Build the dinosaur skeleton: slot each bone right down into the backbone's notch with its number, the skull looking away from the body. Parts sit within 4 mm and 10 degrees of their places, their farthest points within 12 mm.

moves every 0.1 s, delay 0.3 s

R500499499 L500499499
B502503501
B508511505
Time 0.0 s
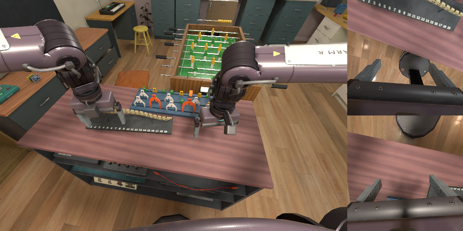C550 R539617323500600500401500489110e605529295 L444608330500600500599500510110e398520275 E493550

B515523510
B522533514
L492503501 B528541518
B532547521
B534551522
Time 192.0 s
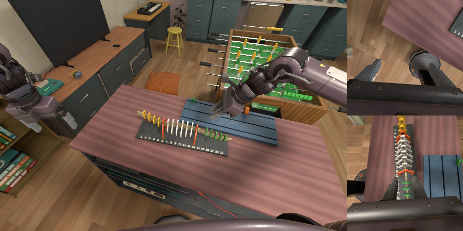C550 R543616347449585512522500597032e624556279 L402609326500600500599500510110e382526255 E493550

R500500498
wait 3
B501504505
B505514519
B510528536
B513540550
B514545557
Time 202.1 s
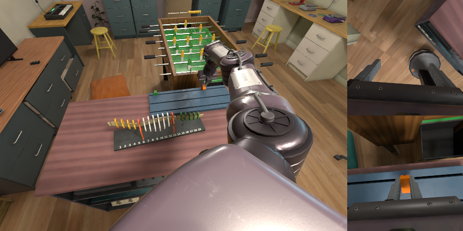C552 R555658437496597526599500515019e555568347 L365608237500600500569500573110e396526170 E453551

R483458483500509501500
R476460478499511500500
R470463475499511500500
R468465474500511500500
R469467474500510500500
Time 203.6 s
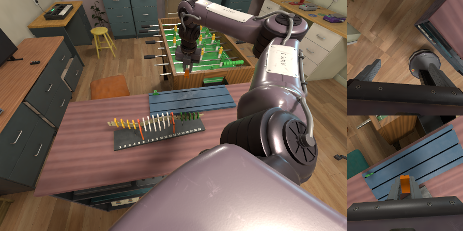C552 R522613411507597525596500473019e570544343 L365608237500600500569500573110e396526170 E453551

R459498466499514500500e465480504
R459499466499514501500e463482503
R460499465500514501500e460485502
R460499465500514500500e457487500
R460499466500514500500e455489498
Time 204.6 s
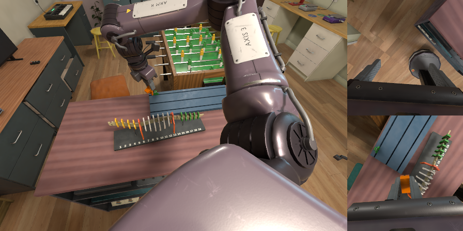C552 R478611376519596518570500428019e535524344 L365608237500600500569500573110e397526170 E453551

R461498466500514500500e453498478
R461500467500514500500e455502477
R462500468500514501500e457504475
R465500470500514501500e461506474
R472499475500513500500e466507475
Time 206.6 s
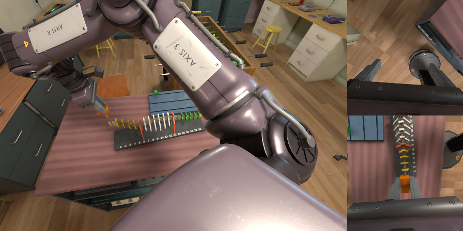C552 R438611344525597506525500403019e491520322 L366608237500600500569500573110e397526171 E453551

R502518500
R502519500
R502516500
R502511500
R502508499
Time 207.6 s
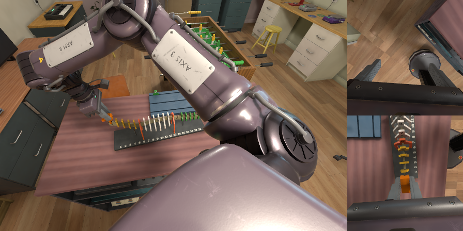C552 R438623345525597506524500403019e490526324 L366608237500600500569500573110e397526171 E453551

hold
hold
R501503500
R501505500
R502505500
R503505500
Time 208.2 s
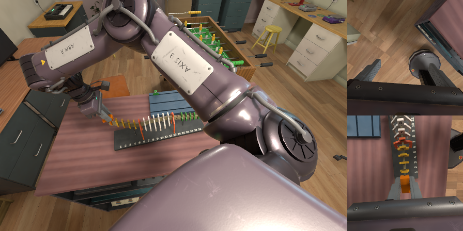C552 R438625345525597506525500403019e489527325 L365608237500600500569500573110e397526171 E453551

R502506500
R502507500
R502506500
R502505500
R502505500
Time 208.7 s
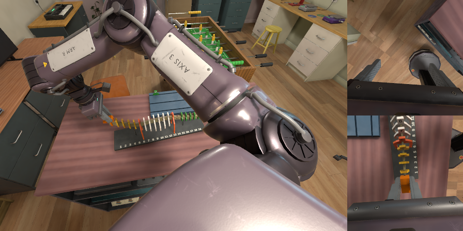C552 R438627345525597506524500403019e489529325 L365608237500600500569500573110e397526171 E453551

hold
R502505500500500500500
hold
R502504500500500500513
R502502500
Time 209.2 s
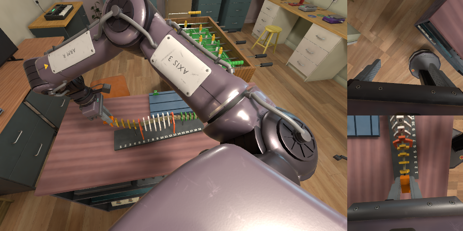C552 R438627345525597506524500403019e488529325 L365608237500600500569500573110e397526171 E453551

R502500500500500500517
hold
hold
hold
R503498499500500500496
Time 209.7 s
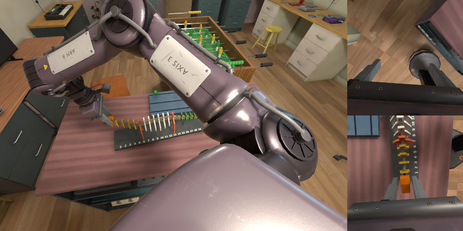C552 R438628345526596506524500403036e488530325 L365608237500600500569500573110e397526171 E453551

R503494499
R502490500
R503487503500497500500
R506487508500493499500e499491494
R511491515501488498500
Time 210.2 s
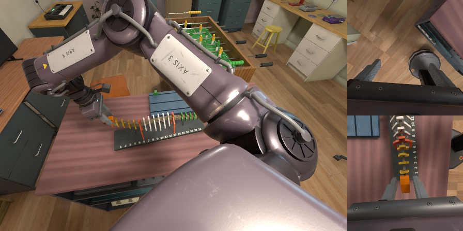C552 R438626344526596506524500403036e489529325 L366608237500600500569500573110e397526171 E453551

R514496521501484497500
R518500527501483497500
R519500532502483498500e508501509
R520500533502482497500e511503511
R521500532502482497500e511504512
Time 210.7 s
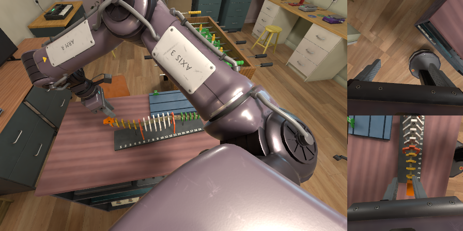C552 R442622351527595512541500409032e491524324 L366608237500600500569500573110e397526171 E453551

R520499532503483498500e513503513
R520499532503483498500e516503514
R520499532503482498500e518506516
R520500532503482498500e520509518
R520504532503483498500e522511518
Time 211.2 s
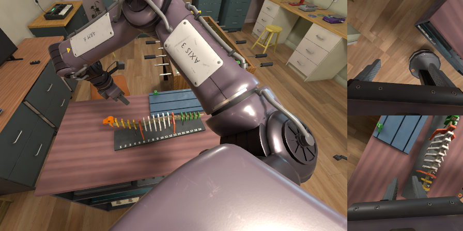C552 R452622368526594524569500427032e499523330 L366608237500600500569500573110e397526170 E453551

R519509532504483498500e523515518
R519515532504482499500e525520519
R519519532503482499500e527524519
R520523532503482499500e528528518
R520525533504482499500e530529515
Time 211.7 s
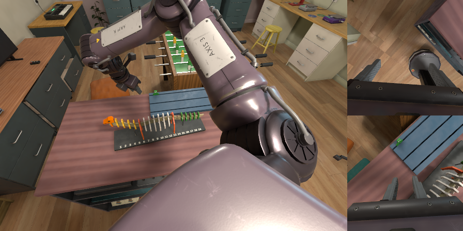C552 R462624386519591537589500454032e512527340 L365608237500600500569500573110e397526170 E453551

R519526532504483500500e531530512
R518525531504483500500e531530509
R517522529504482500500e530527506
R515519524504482501500e528522504
R511513517503486501500e519515502
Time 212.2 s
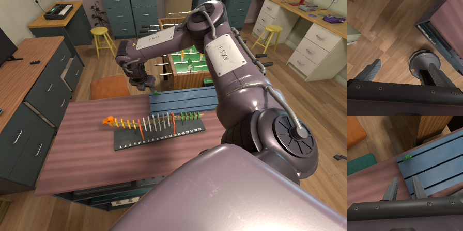C552 R472637404507588547599500487032e530541349 L365608236500600500569500573110e397526170 E453551

R506508509502490501500e511508500
R502503503e503505501
R500500500
hold
hold
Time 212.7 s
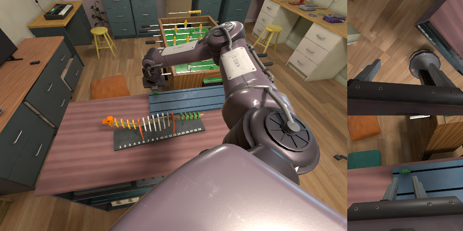C552 R478646416492585552599500514032e543551350 L365608236500600500569500573110e396526170 E453551

hold
hold
hold
R500499499
hold
hold
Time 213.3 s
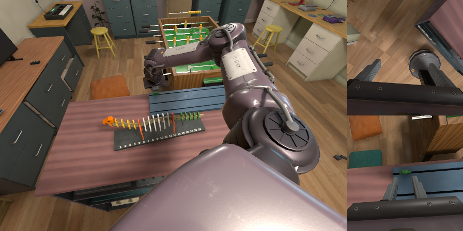C552 R479647416492585552599500515032e544551350 L365608237500600500569500573110e397526170 E453551

hold
R500506502
R500513507
R499520512500499500500
R497523514
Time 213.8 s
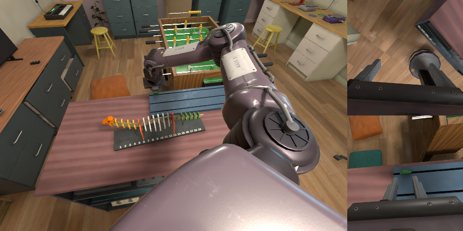C552 R478647417492585552599500515032e544551350 L365608237500600500569500573110e397526170 E453551

R498521512
R499515509501500500468
R500508505
R501504502
hold
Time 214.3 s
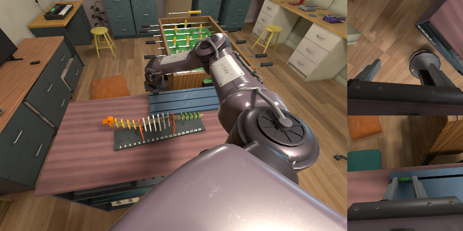C552 R477658423492585552599500516032e537558350 L365608237500600500569500573110e397526170 E453551

hold
hold
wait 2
R501493499
R501485499
R501473498500499500500
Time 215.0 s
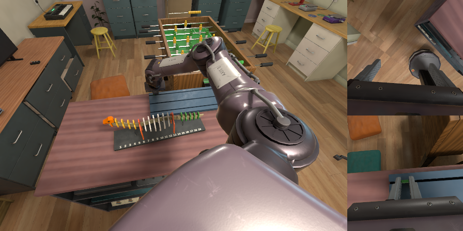C552 R477660425491585552599500516017e534560350 L365608237500600500569500573110e397526170 E453551

R502463497500497500500
R504457492500492500500
R507455486500487500500
R511457480499483500500
R513461476499482500500
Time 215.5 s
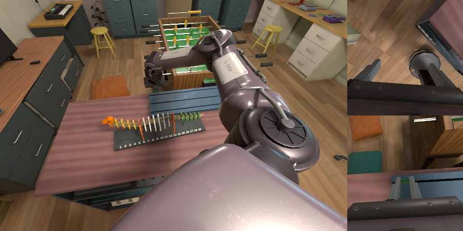C552 R477650424490585552598500518017e540554350 L365608236500600500569500573110e397526170 E453551

R513471474500481500500
R514481473500481500500
R514491473500481500500
R514497474500481500500
R514500473499481500500
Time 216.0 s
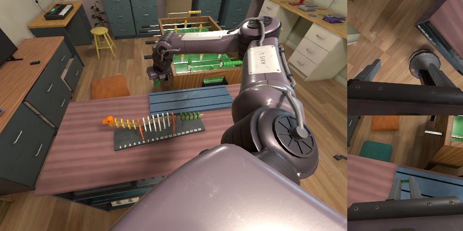C552 R482628414475585547588500547017e563546346 L365608237500600500569500573110e396526170 E453551

R514499473499481500500
R514499473500482500500
R514500473500482500500
R514500472500481500500
R514499472500481500500
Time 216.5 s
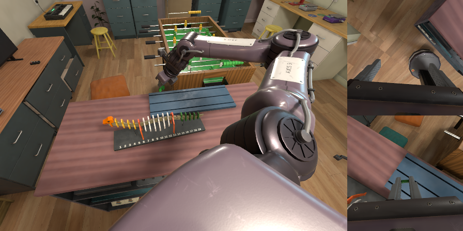C552 R490626399460585535565500576017e581552338 L365608237500600500569500573110e396526171 E453551

R514499473500481500500
R514500473499481500500
R514500473499481500500
R514499472500481500500
R514499473500482500500
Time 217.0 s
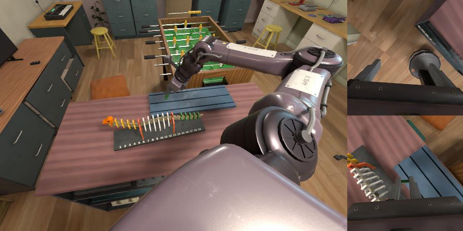C552 R497626384450585519535499594017e592557328 L365608237500600500569500573110e396526171 E453551

R514500473500482500500e506506492
R513499475500481500500e504505494
R512499478500482500500
R509500483499485500500
R505499490499489500500
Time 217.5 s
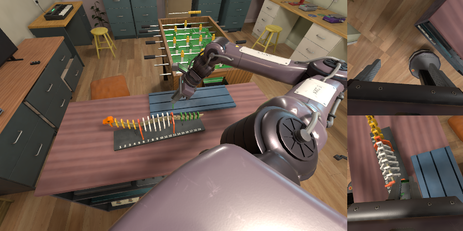C552 R505626370447585500499500600017e598561321 L365608237500600500569500573110e396526171 E453551

R502499495
hold
hold
R501499499
R501501499
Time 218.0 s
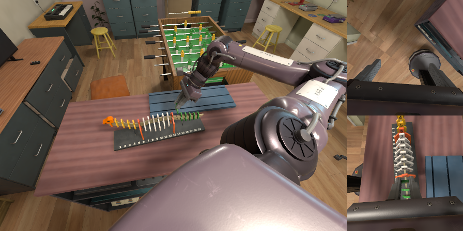C552 R508626363448585487476500597017e599561321 L365608237500600500569500573110e396526171 E453551

R501506499501500500500
R501512498
R501517498
R501519499
R501516499
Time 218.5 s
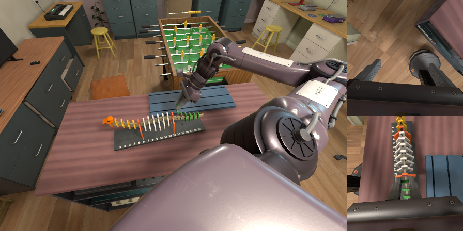C552 R509628363448585487476500597017e599561321 L365608237500600500569500573110e396526171 E453551

R500512499
R500509499
R501507499
R500506498
R499506498
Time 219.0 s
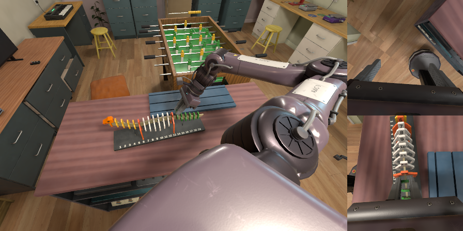C552 R509637362448585487476500597017e598560321 L365608237500600500569500573110e396526171 E453551

R500507499
R501507499
R501507499
R501507499
hold
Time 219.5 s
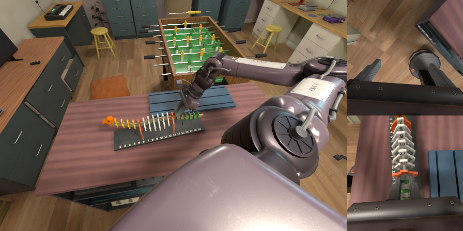C552 R508640363448585487476500597017e598560322 L365608237500600500569500573110e396526171 E453551

hold
hold
R501502499500500499511
R501501499500500499515
hold
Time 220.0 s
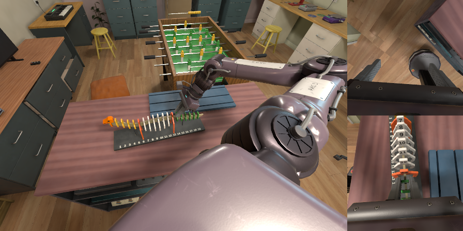C552 R508641363448584487476499597017e597559323 L365608237500600500569500573110e396526172 E453551

hold
hold
R501499499
hold
hold
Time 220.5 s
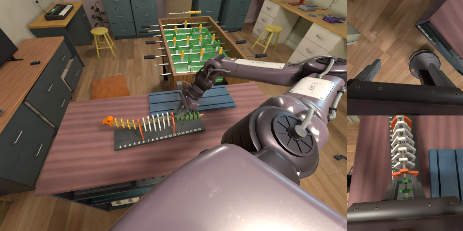C552 R508642362448585487476500597032e597559323 L365608237500600500569500573110e396526171 E453551

R500494499e499503501
R501489499e500505500
R502481499
R503473499
R507467500
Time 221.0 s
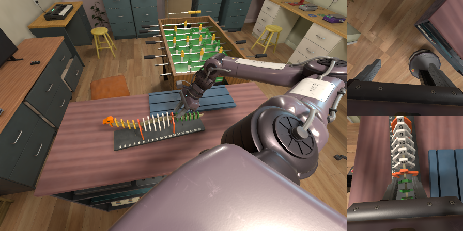C552 R509640362448585487476500597032e598560322 L365608237500600500569500573110e396526171 E453551

R510464502
R511466502
R512471502
R510480501e501495500
R506488500e500494502
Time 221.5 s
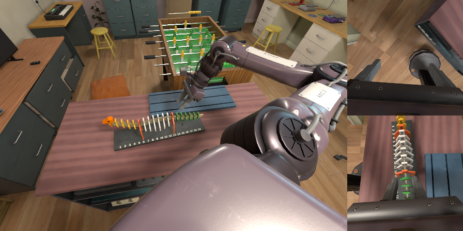C552 R512624363448585488476499597032e600562319 L365608237500600500569500573110e396526171 E453551

R503494499e499497503
Re499498502
hold
hold
hold
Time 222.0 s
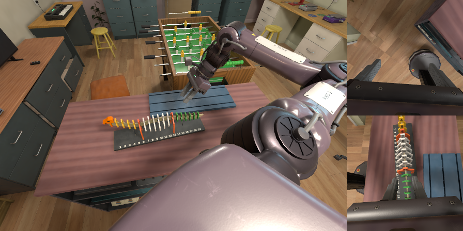C552 R516616364449585487476500597032e601560318 L365608237500600500569500573110e396526171 E453551

hold
hold
hold
hold
hold
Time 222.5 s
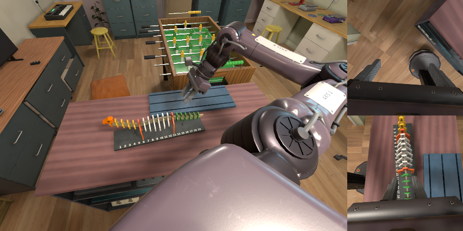C552 R516616364448585487476500597032e601560318 L365608237500600500569500573110e396526171 E453551

hold
hold
hold
hold
hold
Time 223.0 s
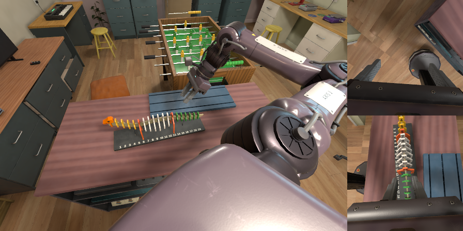C552 R516616364448585487476500597032e601560318 L365608237500600500569500573110e396526171 E453551

done
